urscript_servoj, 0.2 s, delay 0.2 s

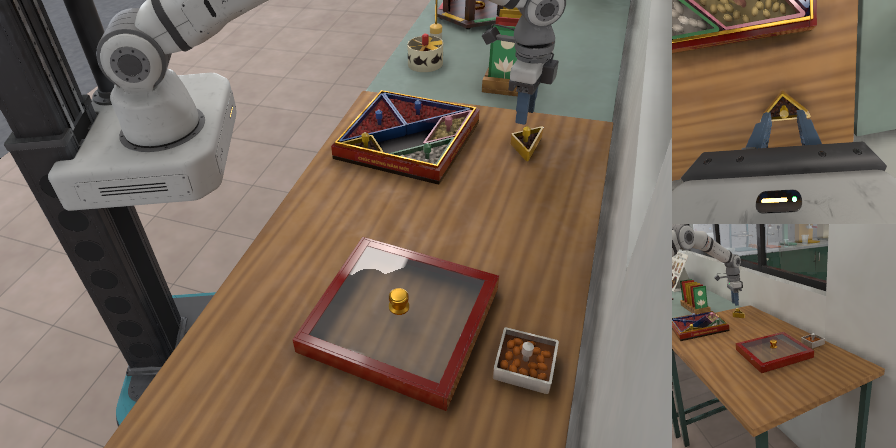R joints -3 62 57 0 60 35, 772 42 85, 0 1 -100, 53 85 1, 36. Torso joints 537. Camera 442 -987 741, -5 75 -66, 100 -1 -9
servoj([-0.0561, 1.0892, 1.0019, 0.0083, 1.0465, 0.6115])
rq_move(171)
set_torso([0.537])

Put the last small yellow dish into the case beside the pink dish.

servoj([-0.0531, 1.1206, 0.9605, 0.0078, 1.0530, 0.5903])
rq_move(170)
